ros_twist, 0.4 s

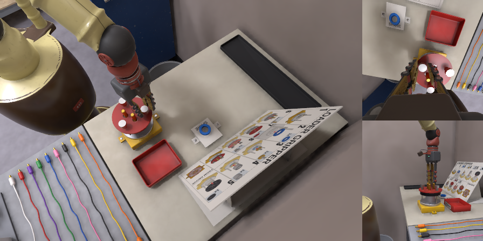R 563 38 151, 1 0 -100, -22 -98 0, 29. Base. Camera 851 -189 784, -23 35 -91, 89 45 -5

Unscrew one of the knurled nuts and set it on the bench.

twist: {linear: {x: 0.000, y: 0.001, z: 0.000}, angular: {x: 0.01, y: -0.01, z: -2.09}}
gripper: {position: 0.029}
cmd_vel: {linear: {x: 0.000, y: 0.000}, angular: {z: 0.000}}
